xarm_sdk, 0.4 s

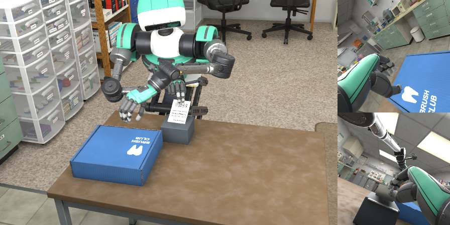R 478 165 127, 86 27 -43, 45 -2 89, 0, tips 15 42 123, 24 52 125, 7 53 125, -10 43 56, -22 42 51. L 776 58 204, 22 -23 -95, -67 67 -32, 40, tips 15 -19 124, 21 -74 125, 4 -74 125, -12 -75 121, -27 -77 109. Base. Camera 1933 587 926, -83 -27 -49, -29 96 -5
right.set_servo_cartesian([478.1, 164.7, 126.5, 115.7, -7.7, 103.5])
right.set_gripper_position(0)
right.move_thumb(15.3, 42.0, 123.5)
right.move_index(23.8, 52.4, 125.0)
right.move_middle(6.9, 52.9, 125.0)
right.move_ring(-10.0, 43.1, 55.7)
right.move_little(-22.0, 42.2, 50.7)
left.set_servo_cartesian([776.0, 57.6, 203.5, -161.5, 0.0, -135.3])
left.set_gripper_position(357)
left.move_thumb(15.2, -19.1, 124.4)
left.move_index(20.9, -74.4, 125.5)
left.move_middle(4.2, -74.5, 125.2)
left.move_ring(-12.5, -74.9, 121.3)
left.move_little(-27.3, -76.7, 109.4)
base.move(0.0, 0.0, 0.0)

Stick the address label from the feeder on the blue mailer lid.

right.set_servo_cartesian([485.3, 154.1, 149.8, 115.9, -7.8, 104.0])
right.move_thumb(16.4, 54.9, 118.5)
right.move_index(22.0, 45.3, 122.2)
right.move_middle(6.1, 46.9, 122.0)
right.move_ring(-10.2, 43.4, 55.6)
right.move_little(-21.7, 42.2, 50.6)
left.set_servo_cartesian([776.1, 57.6, 203.5, -161.5, 0.0, -135.3])
left.set_gripper_position(355)
left.move_thumb(15.0, -19.2, 124.5)
left.move_index(20.9, -74.0, 124.7)
left.move_middle(4.3, -74.5, 125.1)
left.move_ring(-12.6, -75.3, 121.3)
left.move_little(-27.3, -76.5, 109.4)
base.move(-0.1, 0.0, 0.0)
